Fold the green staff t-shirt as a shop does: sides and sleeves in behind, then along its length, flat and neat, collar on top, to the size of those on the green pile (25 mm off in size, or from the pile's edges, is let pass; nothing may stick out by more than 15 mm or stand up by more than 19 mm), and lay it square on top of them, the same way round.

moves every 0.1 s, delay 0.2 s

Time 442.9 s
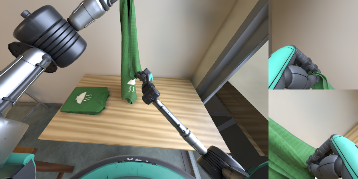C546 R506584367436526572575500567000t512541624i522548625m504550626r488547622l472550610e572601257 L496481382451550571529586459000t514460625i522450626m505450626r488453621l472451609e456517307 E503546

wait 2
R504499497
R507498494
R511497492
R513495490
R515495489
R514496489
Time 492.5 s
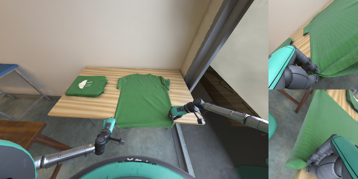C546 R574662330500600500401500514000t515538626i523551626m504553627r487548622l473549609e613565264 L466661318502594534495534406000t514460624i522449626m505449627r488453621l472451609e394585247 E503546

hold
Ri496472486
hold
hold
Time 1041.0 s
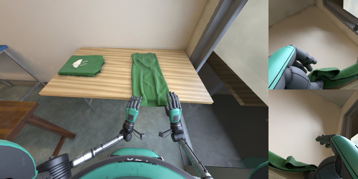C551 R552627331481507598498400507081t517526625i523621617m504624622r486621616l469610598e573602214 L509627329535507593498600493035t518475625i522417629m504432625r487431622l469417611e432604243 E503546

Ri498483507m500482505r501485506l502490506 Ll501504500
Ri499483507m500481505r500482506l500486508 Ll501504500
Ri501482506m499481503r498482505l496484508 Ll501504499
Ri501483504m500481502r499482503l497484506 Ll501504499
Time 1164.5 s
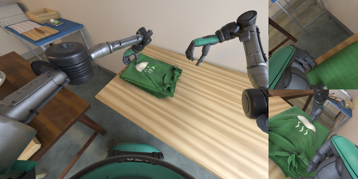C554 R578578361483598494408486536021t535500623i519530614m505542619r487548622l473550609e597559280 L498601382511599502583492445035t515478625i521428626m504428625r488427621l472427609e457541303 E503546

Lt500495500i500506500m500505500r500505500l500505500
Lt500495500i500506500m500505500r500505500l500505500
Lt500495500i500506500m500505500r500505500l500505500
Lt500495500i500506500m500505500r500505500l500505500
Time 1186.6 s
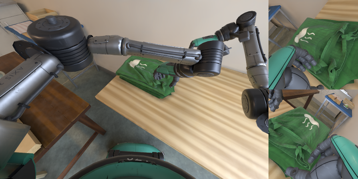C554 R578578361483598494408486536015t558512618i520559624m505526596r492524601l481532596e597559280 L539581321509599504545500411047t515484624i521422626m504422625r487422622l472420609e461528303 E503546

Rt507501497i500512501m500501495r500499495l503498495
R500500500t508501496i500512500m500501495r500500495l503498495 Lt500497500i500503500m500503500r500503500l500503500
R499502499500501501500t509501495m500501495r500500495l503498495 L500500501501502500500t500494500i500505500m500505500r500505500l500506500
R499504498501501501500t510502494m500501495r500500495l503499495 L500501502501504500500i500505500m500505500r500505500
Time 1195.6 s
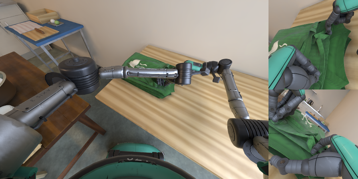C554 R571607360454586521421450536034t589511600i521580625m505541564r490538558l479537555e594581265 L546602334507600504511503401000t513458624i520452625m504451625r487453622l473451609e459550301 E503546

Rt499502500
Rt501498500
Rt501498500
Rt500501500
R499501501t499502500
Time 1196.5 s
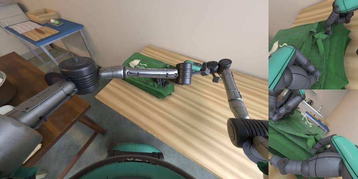C554 R571607361454586521421450536037t589508600i521581625m505541564r490538558l479537555e594581265 L546602334507600504511503401000t513458624i520452625m503451625r487453622l473451609e459550301 E503546

R501501503t500498499
R502501504t500498500
R503501505t500502500
R503501505t499503501
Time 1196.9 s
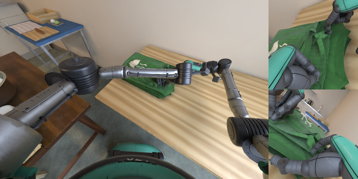C554 R572607361454586521421450536037t589509600i521582625m505541564r490538558l479537555e594580266 L546602334507600504511503401000t513458624i520452625m503451625r487453622l473451609e459550301 E503546

R503501505t501498500
R503500505t500498500
R504500506t500501500i500498500
R503501505t499502500
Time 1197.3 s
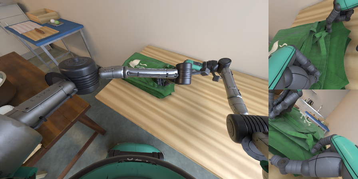C554 R573607363454586521421449536037t589509600i521582625m505541564r490538558l479537555e593578269 L546602334507600504511503401000t513458624i520452625m503451625r487453622l473451609e459550301 E503546

R502501504t501497499
Rt500498500
R501500501t500502500
Rt499503500
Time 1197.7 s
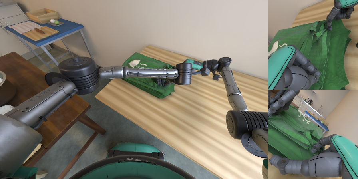C554 R574607365454586521421450536038t589508600i521582625m505541564r490538558l479537555e593576271 L546602334507600504511503401000t513458624i520452625m503451625r487453622l473451609e459550301 E503546

Rt501498499
Rt500498500
Rt499502500
R500501501t499503501
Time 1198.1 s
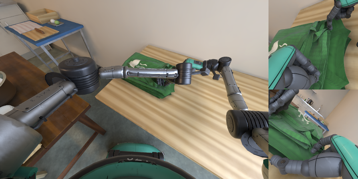C554 R574607365454586521421450536037t589509600i521582625m505541564r490538558l479537555e593576270 L546602334507600504511503401000t513458624i520452625m503451625r487453622l473451609e459550301 E503546

Rt501498500
R501501502t501498500
R502500503t500501500
R502500503t499502500
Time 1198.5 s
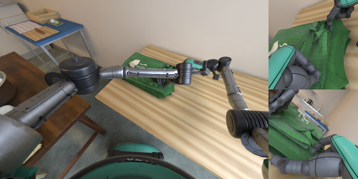C554 R574607365454586521421450536037t589509600i521582625m505541564r490538558l479537555e593576271 L546602334507600504511503401000t513458624i520452625m503451625r487453622l473451609e459550301 E503546

R502501503t500497499
R502501503t500498500
R502500504t499502500
R502500504
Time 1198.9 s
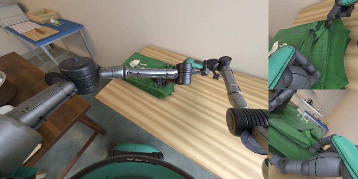C554 R575607366454586521421450536038t589508600i522582625m505541564r490538558l479537555e592575273 L546602334507600504511503401000t513458624i520452625m503451625r487453622l473451609e459550301 E503546

R502501503t500498500
R501501502t501498500
R501500501t500501500
Rt500503500
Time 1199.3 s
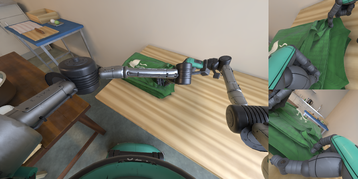C554 R576607367454586521421450536037t589509600i522582625m505541564r490538558l479537555e592573274 L546602334507600504511503401000t513458624i520452625m503451625r487453622l473451609e459550301 E503546

Rt500498499
Rt500498500
Rt499501500
hold
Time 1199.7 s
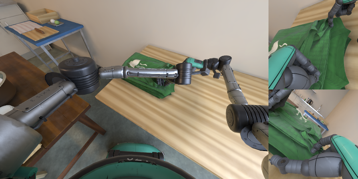C554 R576607368454586521421450536037t589509600i521582625m505541564r490538558l479537555e592573274 L546602334507600504511503401000t513458624i520452625m503451625r487453622l473451609e459550301 E503546

R500500501t501498500
R500498501499500499500t501498500
R500495500499500498500t500501500
R501492500499500497500t499502500
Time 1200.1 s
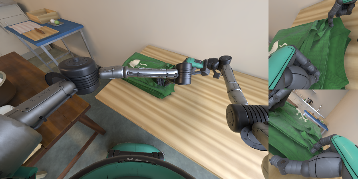C554 R576607368455587521421450536038t589508600i521582625m505541564r490538558l479537555e592573274 L546602334507600504511503401000t513458624i520452625m503451625r487453622l473451609e459550301 E503546

R501491499499500497500t500497499
R501489499498500496500t500498500
R502489499498500496500t500502500
R502488499498500496500
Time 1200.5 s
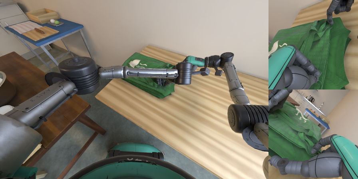C554 R577604367459589519419455537038t589507600i521580625m505541564r490538558l479537555e593573274 L546602334507600504511503401000t513458624i520452625m503451625r487453622l473451609e459550301 E503546

R502488499498500496500t501498500
R502488498498500496500t500498500
R502488498499500497500t499501500
R502489497499500497500t499502500
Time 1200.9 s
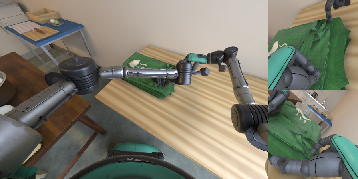C554 R578599367464592517417460538037t590508600i521580625m505541564r490538558l479537555e595571273 L546602334507600504511503401000t513458624i520452625m503451625r487453622l473451609e459550301 E503546

R501491498498500497500t501497499
R501492498498500497500t501498500
R501494499499500498500t500501500
R501496499
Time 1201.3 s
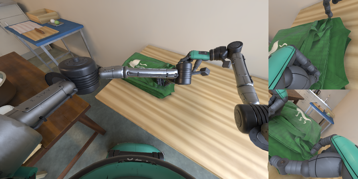C554 R578595366468594514415465539038t590507600i521580625m505541564r490538558l479537555e596570273 L546602334507600504511503401000t513458624i520452625m504451625r487453622l473451609e459550301 E503546

Rt500498500
Rt500498500
Rt499502500
Rt483498511i500497500m500497519r500496519l502497514 L500500500
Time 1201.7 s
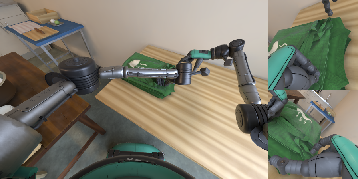C554 R579594366469594514415465539038t589508600i521580625m505541564r490538558l479537555e597570273 L546602334507600504511503401000t513458624i520452625m503451625r487453622l473451609e459550301 E503546

R498498501499499499500t453493522i500495500m499519554r498516554l499509542 L500497500t503496498i501500500m500495500r499493501l498493501
R497496502t430498522i500495500m499534558r497537560l493539552 L500494500500499500500t502511500i501486501m500484501r499484501l498481501
R496494503499498498500t444504512i500495500 L499492500t502520501i501478501m500481501r500474501l499479500
R495495503499498498500 L499490499500499500500t501520501m501486500r500482499l501482499
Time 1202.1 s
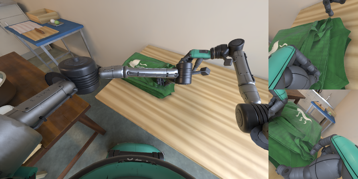C554 R578593366469594513414466539046t546503622i521576625m505552614r489548609l478545597e596569274 L546601334507600504511503401000t514459624i521449626m503446625r486446623l471444610e459550301 E503546

R494494503498498498500t491504500 L499490499500498500500i500486499m501489499r501489499l502492499
R494494503498498498500t498503499i500499500m500501500 L499490499m500494500l501495499
R493493504498497498500t500506499 L498490498500497500500
R493493504498497498500t500507500 L497490497500496500500l500498500
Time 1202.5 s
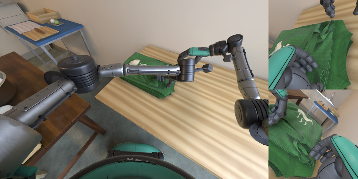C554 R576591367472595510412470537047t515510625i521573625m504573625r487573622l472575610e595567277 L546597333507600504514503401035t515478625i521428625m504429625r487427622l472427609e459548301 E503546

R492493505498498498500t500507500 L495490496500496500500
R492494505498497497500t500506500 L494491496500496499500
R491495505498497497500i500498500m500499500 L492491496501495499500
R491495505499497497500t501508499i500495499m500498499 L491492495500494499500
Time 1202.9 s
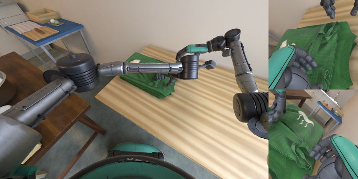C554 R573589369474596506410474534039t515518624i521573625m504572625r487573622l472575610e593563281 L544593332507600505519503402037t515479624i521427625m504428626r487427622l472425609e459547302 E503546

R491497505498497498500t500502500i500499500m500499500 L491492495500494500500
R491498506498497498500i500502500m500501500 L492493495500495500500
R490497506498497497500 L492494496500495500500
R490497505499497497500 L492495496500495500500
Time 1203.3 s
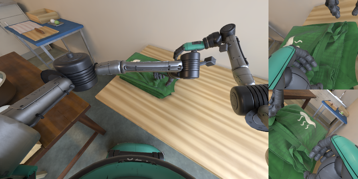C554 R570588371477597503407478531033t516523624i521571625m504571625r487573622l472575610e589558285 L540590330507600506527504404037t515479625i521427625m504428626r487427622l472425609e457547302 E503546

R491498505499497498500 L491496496500495500500
R491498505499497498500t500499500 L491496496500496500500e496497502
R491498505498497498500 L491496497500496500500e495492503
R491499505498498498500 L492497497500496500500e496492502
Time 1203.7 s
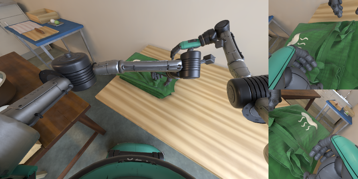C554 R566587373481598500406481527035t515522624i521572625m504573625r487573622l472575610e585554289 L537588329507600506533504406037t515479625i521427625m504428626r487427622l472425609e456547302 E503546

R492498504499498498500 L492497497500497500500e496492502
R493499503499498498500 L493498497500497501500e496493502
R494499502499498498500 L493498497500497501500e497492502
R495499503 L495498498e497493501
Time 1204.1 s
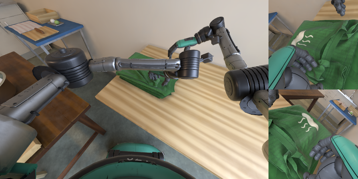C554 R563586375484599497404485524036t515521624i521572625m504573625r487573622l472575610e581549292 L533587327507600507538504407037t515479625i521427625m504428626r487427622l472425609e454544303 E503546

R497499502500499499500 L497499499500499500500e498495501
R499500500
hold
hold
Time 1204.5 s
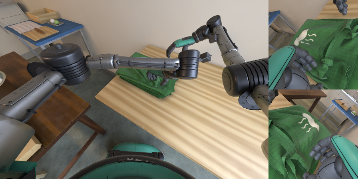C554 R561586375485599496404486523036t515521624i521572625m504573625r487573622l472575610e579546294 L532587327506600507540504408037t515479625i521427625m504428626r487427622l472425609e453541304 E503546

hold
hold
R498501500500501500500 L500500501500498500500t500501500i500499500m500498500r500498500l500499500
R497502500500502500500 L500501502500497500500e503494500
R495503500501503500500 L499502504500495501500
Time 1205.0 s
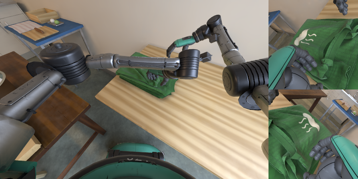C554 R561586375485599496404486523036t515521624i521572625m504573625r487573622l472575610e580547294 L532587327506600507541504409037t515479625i521427625m504427626r487427622l472425609e454541304 E503546

R495503500501503500500 L499501505501494501500l500499500
R494505501501503500500 L499503505501494501500
R494505501501503500500 L499504505501494501500
R494507500500504500500 L499505505501494501500
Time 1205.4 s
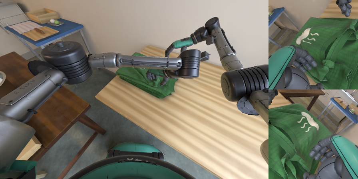C554 R559588376485599498405486527036t515521624i521572625m504573625r487573622l472575610e581552292 L532588329505600508547505412039t515480624i521426625m504426626r487425622l472424609e456541303 E503546

R495507500500504500500 L499506505501494502500
R496508500500503500500 L499507504501494502500
R496508500501503500500 L499508503501494501500
R497509500 L499508503502494500500
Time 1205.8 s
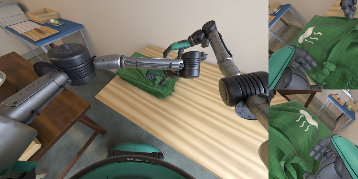C554 R557591376485599499406486532036t515521624i521572625m504573625r487573622l472575610e581556290 L531590331502600510554507416039t515480624i521426625m504426626r487425622l472423609e459542303 E503546

R498509500500502500500 L499509503501495501500
R498509500500502500500 L500510503501495501500
R498510499500502500500 L500511502501496501500
R499509500 L500511501501497500500
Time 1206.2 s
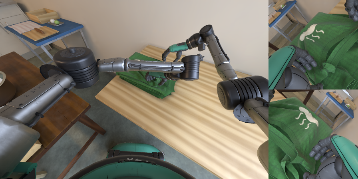C554 R556595376485599500407486535036t515521624i521572625m504573625r487573622l472575610e582559289 L531594333500599511561509421039t515480624i521426625m504426626r487425622l472423609e461544302 E503546

R499509500500501500500 L499510501501497500500
R499507500 L500509501
R499506499 L500508500500498500500
L500505500500499500500
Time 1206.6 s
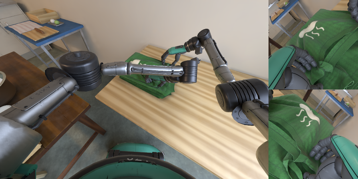C554 R556599376485599500408486536036t515521624i521572625m504573625r487573622l472575610e581561288 L531599333499599512564510424039t515480624i521426625m504426626r487425622l472423609e463546301 E503546

hold
hold
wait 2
R500500500t500505500i500496500m500495500r500494500l500496500 Lt500494500i500504500m500506500r500506500l500505500
hold
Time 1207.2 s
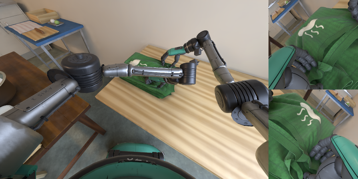C554 R556599376485599500408486536036t515521624i521572625m504573625r487573622l472575610e581561288 L531600333499599512565510424039t515480624i521426625m504426626r487425622l472423609e463547301 E503546

Ri500496500r500494500 Li500504500m500506500r500506500l500505500
R500500500500500499500t500504500i500496500m500495500r500494500l500495500 Lt500495500i500504500m500506500r500506500l500505500
Ri500496500m500495500r500494500l500495500 L499500500t500496500i500504500m500506500r500506500l500505500
Rt500504500i500496500m500495500r500494500l500495500 Lt500495500i500504500m500506500r500506500l500505500
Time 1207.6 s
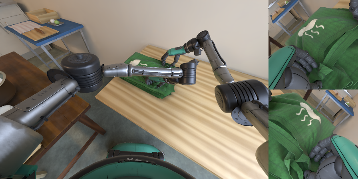C554 R556600376486599500408486536026t515526624i521568625m504567625r487565622l472570610e581561288 L531600333499599512565510424027t515474625i521431625m504433626r487432622l472429609e463547301 E503546

Rt500504500i500496500m500495500r500494500l500494500 Lt500495500i500504500m500506500r500506499l500505500
R499500500500500499500t500504500i500496500m500495500r500494500l500494500 Lt500495500i500504500m500506500r500506499l500505500
Rt499504500i500496500m500495500r500494500l500494500 L500500500499500500500t500495500i500504500m500506499r500506500l500505500
Rt499504500i500495500m500495500r500494499l500494500 Lt500495500i500505500m500507499r500505500l500505500
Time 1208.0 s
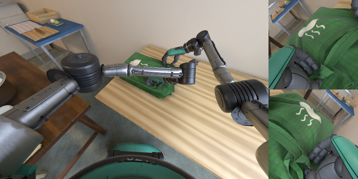C554 R556600376486599500408487536016t516531624i521563625m504561626r487558622l472563610e581561288 L531600334499599512565510424015t515468625i521436625m504440626r487439622l472436609e463547301 E503546

Rt500504500i500495500m500494500r500494499l501494500 Lt500495499i500505500m500506499r500505500l501505500
R500500500499500499500t500505500i500495500m500494499r500494500l501493499 Lt500494500i500505500m500505500r500506500l501506500
Rt500505500i500495500m500494499r500495500l500494499 L500500500500500499500t500495500i500505500m500505500r500506500l500506500
Rt500505500i500495500m500494500l500494500 Lt500495500i500505500m501506500r500506500l500505500
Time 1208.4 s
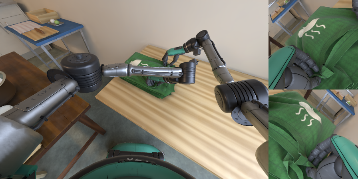C554 R555600376487599500408488536006t515535624i521558626m504555626r487550622l472555610e581561288 L530600334499599512564510424004t515463624i521441625m503446625r487445622l473442609e463547301 E503546

R500501500t500505500i500494500m500495500 Lt499493500i500506500m501507500r501506499l500505500
Rt500506500i500494500m500494500 L500501499t499492499i500506500m500506499l500505500
Rt500507500i500493499m500494499 Lt499494499i499507499m500504498
R500501499500500499500t500508499i500493498m500497498 L499501500i499505498m500505497
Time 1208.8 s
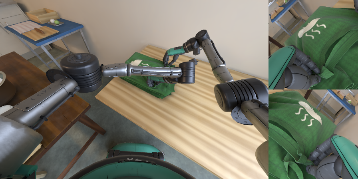C554 R555600376488599499407489536000t515538626i521554627m504552627r487547621l472549610e581560289 L531600334500599512565509424000t516461626i522446626m504449628r488452622l472449610e462547301 E503546

Rt501512496i499493498m500494497 Lt500487496i499507498m501506497
Rt502519493i499490496m501492496 Lt501480493i499509496m501507496
Rt502523491i498487495m501490496 Lt501475491i499511496m501508496
hold
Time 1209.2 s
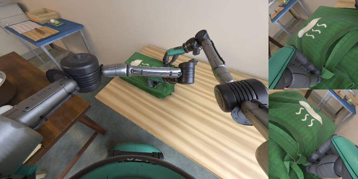C554 R555600376488599499407489536000t515538626i522551626m503551627r487547621l472549610e581561288 L530600334500599512565509424000t516461626i521447626m503450627r488453621l472451609e462547301 E503546

Li499512495
hold
hold
hold
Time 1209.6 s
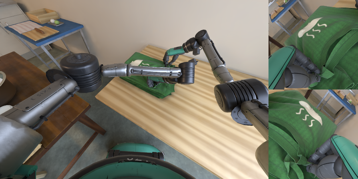C554 R555600376488599499407489536000t514539626i521551626m503550627r487547621l472549610e581561288 L530600334500599512565509424000t516460626i522446627m503450627r488453621l472451609e462547301 E503546

R501499500 L501498499
R502497500500500501500 L501496499500501500500e500495501
R503495500 L501494498e499494502
R503494500500499501500 L501494498500502500500
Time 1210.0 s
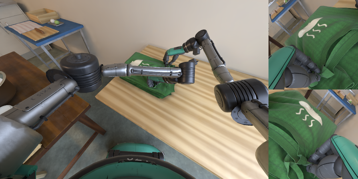C554 R555599376488599499407489536000t514539626i521551626m503550627r487547621l472549610e581561288 L530599333500599512564509424000t516459626i522445627m503450627r488453621l472451609e462547301 E503546

R503493500 L501493497499502500500
R504492500500499501500 L502492497500502500500
R505492499500499501500 L502492496500502500500
R505492498 L503493495500503500500
